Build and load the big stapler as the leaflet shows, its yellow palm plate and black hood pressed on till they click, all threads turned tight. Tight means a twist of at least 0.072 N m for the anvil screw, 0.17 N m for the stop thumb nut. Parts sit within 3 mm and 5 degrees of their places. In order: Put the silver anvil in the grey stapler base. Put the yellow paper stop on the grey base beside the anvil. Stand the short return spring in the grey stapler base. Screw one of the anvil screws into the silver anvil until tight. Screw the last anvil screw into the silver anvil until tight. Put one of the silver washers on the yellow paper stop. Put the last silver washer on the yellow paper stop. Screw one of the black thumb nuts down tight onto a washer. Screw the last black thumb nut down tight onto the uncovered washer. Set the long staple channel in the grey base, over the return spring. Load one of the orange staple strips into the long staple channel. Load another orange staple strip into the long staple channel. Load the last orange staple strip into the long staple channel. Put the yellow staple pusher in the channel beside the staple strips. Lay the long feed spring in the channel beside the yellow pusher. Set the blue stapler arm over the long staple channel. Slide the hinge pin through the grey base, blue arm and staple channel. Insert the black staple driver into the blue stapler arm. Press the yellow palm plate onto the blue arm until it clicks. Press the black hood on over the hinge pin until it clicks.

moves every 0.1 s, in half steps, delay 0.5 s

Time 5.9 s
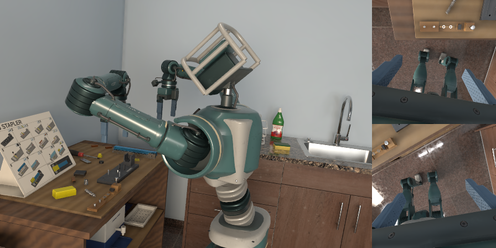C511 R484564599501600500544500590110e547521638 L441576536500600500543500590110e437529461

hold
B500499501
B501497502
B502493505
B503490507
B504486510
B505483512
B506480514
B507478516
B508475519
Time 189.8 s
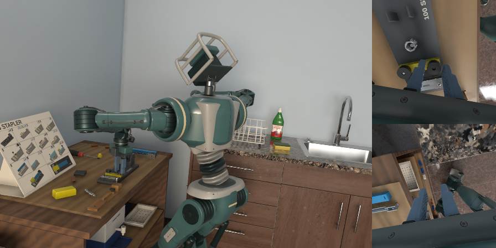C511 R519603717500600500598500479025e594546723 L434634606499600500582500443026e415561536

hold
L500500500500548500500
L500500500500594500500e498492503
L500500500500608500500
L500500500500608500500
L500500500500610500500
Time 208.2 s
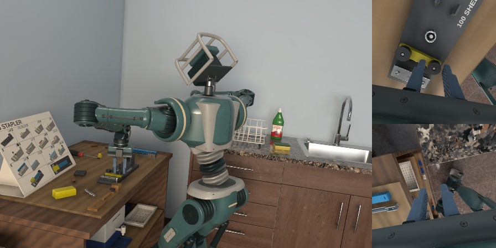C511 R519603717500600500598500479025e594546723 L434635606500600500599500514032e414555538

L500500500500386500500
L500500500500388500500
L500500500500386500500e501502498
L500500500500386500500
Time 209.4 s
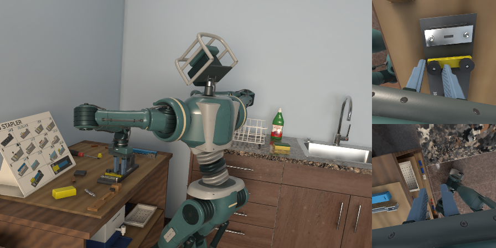C511 R519603717500600500598500479025e594546723 L434635606500600499409501542032e415558537

L500500500499386502500
L500500500499388502500e498500503
L500500500500388500500
L499500502500388500500
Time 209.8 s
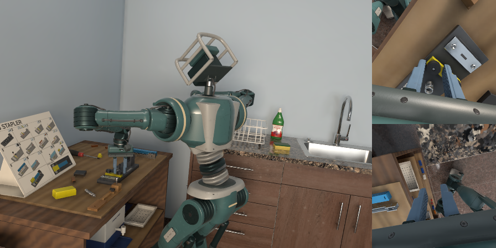C511 R519603717500600500598500479025e594546723 L433635606500600500409500459032e415559537

L500500500500388500500e499502502
L500500500500386500500
L500500500500394500492
L500500500498434499500
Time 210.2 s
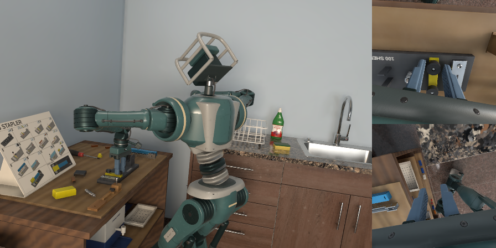C511 R519603717500600500598500479025e594546723 L434635606500600500471499404032e415560537

L500500500500478500492
hold
hold
L500500500500500500492
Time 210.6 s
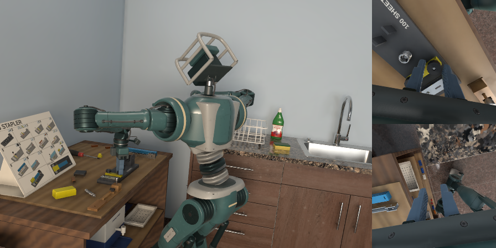C511 R519604717500600500598500479025e594546723 L433635606500600500553500415031e415560536

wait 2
L500500500500548500500
L500500500500596500500e496494505
L500500500500612500500
L500500500500612500500
L500500500500612500500e497496500
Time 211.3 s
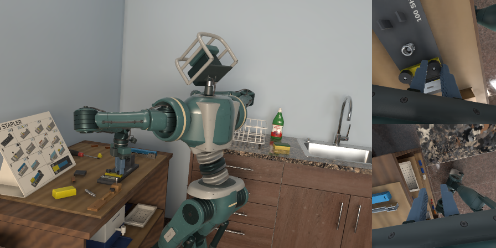C511 R519603717500600500598500479025e594546723 L433635606500600500568500427024e415561536

L500500500500614500500
L500500500500614500500
Re500502500 L501500498500614500500e499492502
L501500498501614498500
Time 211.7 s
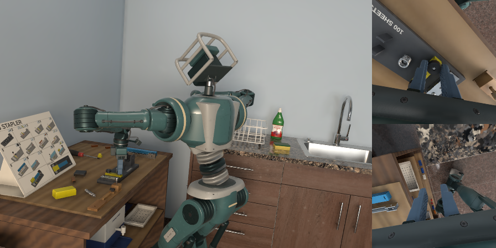C511 R519604717500600500598500479025e594546723 L433635606500600500519500402024e415560537

L501500498501612498500
L501500498501612498500
L501500498500614500500e500492503
L501500498498614499500
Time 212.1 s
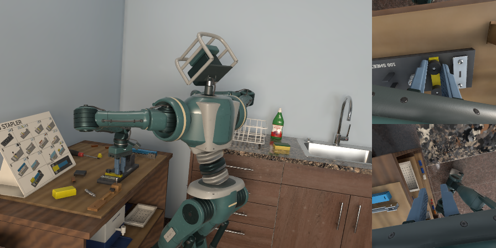C511 R519603717500600500598500479025e594545723 L433635606500600499438499421024e415560537

L500500500498612499500
L500500500501612498500
L500500500501614498500e500492503
L500500500500614500500
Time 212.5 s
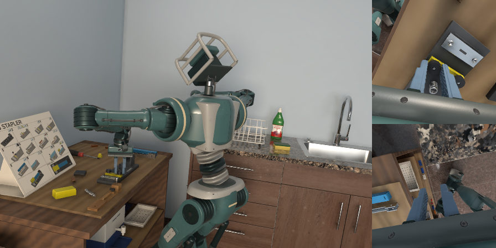C511 R519603717500600500598500479025e594546723 L433635606500600500400500495024e415559537

L500500500500614500500
L500500500500612500500
L500500500500612500500e499492502
L500500500500614500500
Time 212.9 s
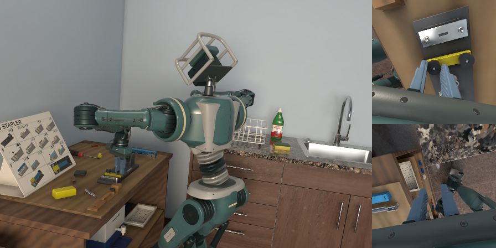C511 R519603717500600500598500479025e594546723 L434635606500600500431500572024e414558538

L500500500500614500500
L500500500500614500500
L500500500500614500500e499490504
L500500500500616500500
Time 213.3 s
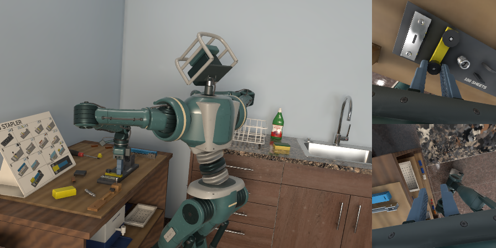C511 R519603717500600500598500479025e594546723 L434635606500600500509500600024e414557538

L500500500500608500500
L500500500500568500500
L500500500500526500510
L500500500500506500507
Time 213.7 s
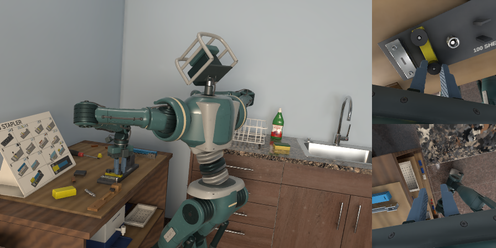C511 R519603717500600500598500479025e594546723 L434635606500600500581501559024e414556538

hold
hold
hold
hold
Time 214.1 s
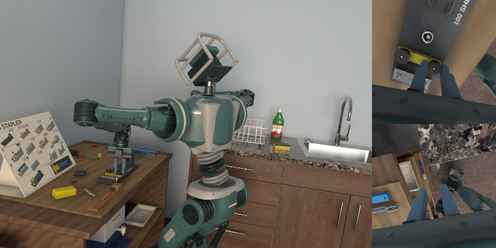C511 R519603717500600500598500479025e594546723 L434635606500600500600500493024e414555539

L500500500498458499500
L500500500500414500500
L500500500500398500500e501502498
L501500498500404500492
L500500500500440500500
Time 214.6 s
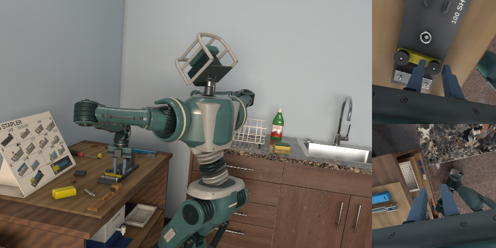C511 R519603717500600500598500479025e594546723 L434635606500600500599500490031e414555539

L500500500500478500492
hold
hold
L500500500500500500492
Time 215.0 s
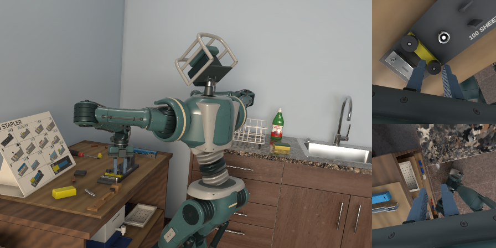C511 R519604717500600500598500479025e594546723 L434635606500600500588500548031e414556538

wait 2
L500500500500544500500
L500500500500588500500e499494504
L500500500500604500500
L500500500500598500500
L500500500500562500500
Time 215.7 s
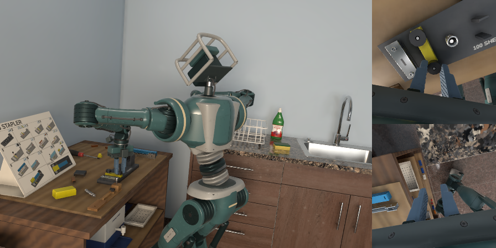C511 R519603717500600500598500479025e594546723 L434635606500600500578500563024e414556538

L500500500500522500510
L500500500500506500507
hold
hold
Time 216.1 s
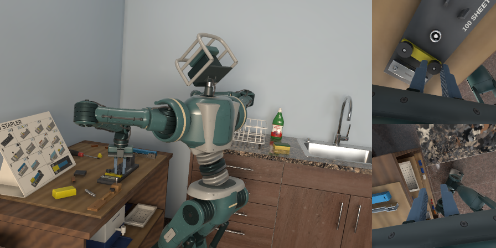C511 R519603717500600500598500479025e594546723 L434635606500600499600500508025e414555538

hold
hold
L500490503500498500500
L503478510500496500500
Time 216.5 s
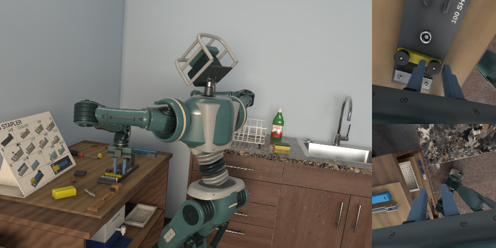C511 R519603717500600500598500479025e594546723 L434635606500600499599500489031e414555539

L505466531500486500500e489476532
L507458555500476500500
L512458583500464500500
L515464602500454500500
L517466613500450500500
L517468616500450500500e499472620
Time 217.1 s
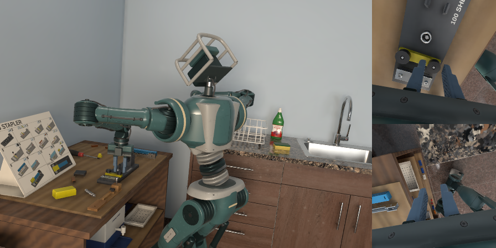C511 R519603717500600500598500479025e594546723 L434633607500600499600500491031e414555539

L517476616501450498500e510476616
L517486616501448498500
L516498618500448500500
L516508618502448501500
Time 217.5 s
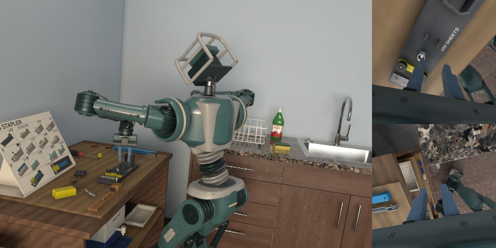C511 R519603717500600500598500479025e594546723 L436624624499600499599501517031e410548558

L516518618502448501500
L516526615502450501500
L516530618502450501500
L516532615502450501500e566530597
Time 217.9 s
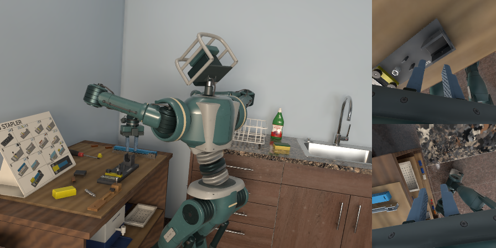C511 R519603717500600500598500479025e594546723 L440619650500600499585500553031e411543584

L512534603502454501500
L510534589502460501500
L505530558502474501500
L499522532502486501500
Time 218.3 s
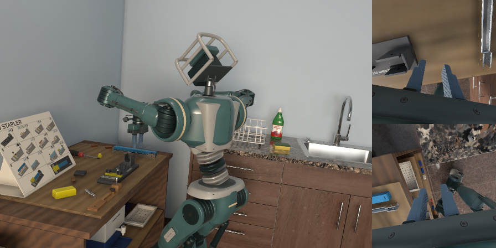C511 R519603717500600500598500479025e594546723 L443622675500600499558501581031e420547608

L496512512
hold
hold
hold
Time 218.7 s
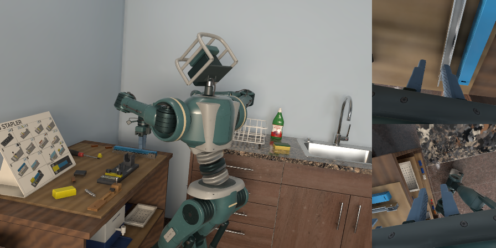C511 R519603717500600500598500479025e594546723 L447629698501600499527501596031e435555627

hold
hold
L499508502
L500514503
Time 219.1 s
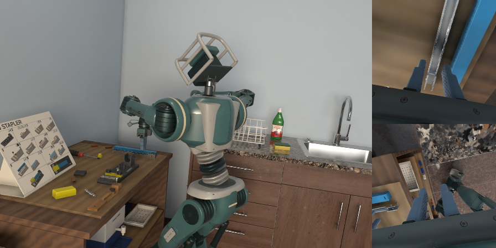C511 R519603717500600500598500479025e594546723 L447631702500600499521501598031e439558630

L502524504497500500500
L502530504
L502532504
L502528501
L500520500
